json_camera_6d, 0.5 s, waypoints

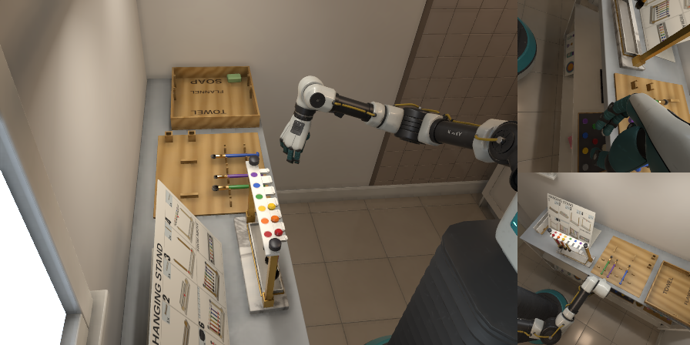R 126 -57 1434, 3 51 86, -46 77 -44, 25, tips 15 27 124, 24 67 125, 7 67 126, -10 40 66, -22 39 59. Base. Camera 1016, 6 -73 -68
{"arm": {"position": [0.126, -0.057, 1.434], "rotation": [0.885, 0.386, -0.259, -0.464, 0.771, -0.437], "gripper": 0.025, "thumb": [0.015, 0.027, 0.124], "index": [0.024, 0.067, 0.125], "middle": [0.007, 0.067, 0.126], "ring": [-0.010, 0.040, 0.066], "little": [-0.022, 0.039, 0.059]}, "base": [0.000, 0.000, 0.000]}

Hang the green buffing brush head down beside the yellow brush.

{"arm": {"position": [0.126, -0.058, 1.435], "rotation": [0.885, 0.387, -0.260, -0.465, 0.770, -0.437], "gripper": 0.025, "thumb": [0.015, 0.026, 0.124], "index": [0.024, 0.067, 0.125], "middle": [0.007, 0.067, 0.126], "ring": [-0.010, 0.041, 0.066], "little": [-0.021, 0.039, 0.059]}, "base": [-0.021, -0.039, 0.105]}
